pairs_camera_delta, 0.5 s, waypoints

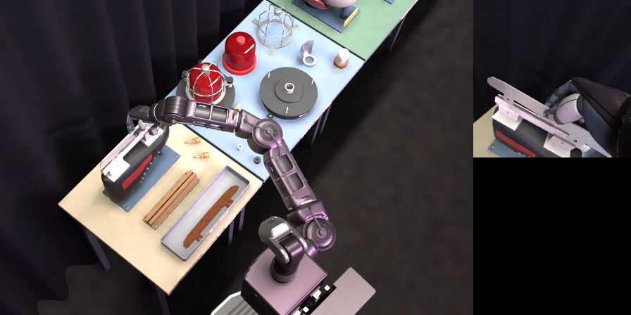R -308 -78 1798, -32 62 72, -78 -60 16, 0, tips 13 34 104, 20 46 105, 5 44 105, -8 34 48, -18 34 44. Base. Camera 1922, 4 -45 -89

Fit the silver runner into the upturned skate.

position x=-16 y=-10 z=+9 rotation rx=+0.4 ry=-0.1 rz=+0.4 grip=+1 thumb thumb_x=+1 thumb_y=+13 thumb_z=-5 index index_x=-1 index_y=-7 index_z=-3 middle middle_x=-1 middle_y=-6 middle_z=-3 ring ring_x=+0 ring_y=+1 ring_z=-1 little little_x=+0 little_y=+1 little_z=-1 | base forward=+0 left=+0 turn_left=+0.0
